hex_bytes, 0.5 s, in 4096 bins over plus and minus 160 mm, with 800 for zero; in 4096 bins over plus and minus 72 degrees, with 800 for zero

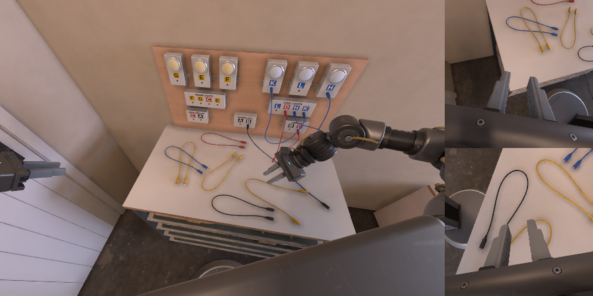R 177 562 326, -60 80 -7, -30 -15 94, 25. L -477 408 265, 39 74 54, 82 0 -58, 25. Base. Head -13 50. Camera 746, 0 77 64, 100 0 0

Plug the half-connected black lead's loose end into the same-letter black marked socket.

50A4FD69EB158CE451C6F800800800800800800C4B800800800800800
